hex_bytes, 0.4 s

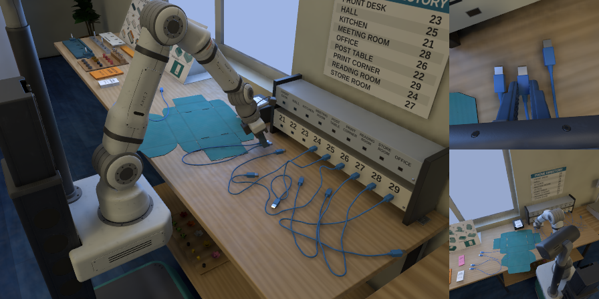R 143 714 1146, 40 91 13, 30 0 -95, 14. Base. Camera 745, 0 55 84, 100 0 0

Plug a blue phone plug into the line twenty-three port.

99F98F67B8C57DE66CFFF800800800
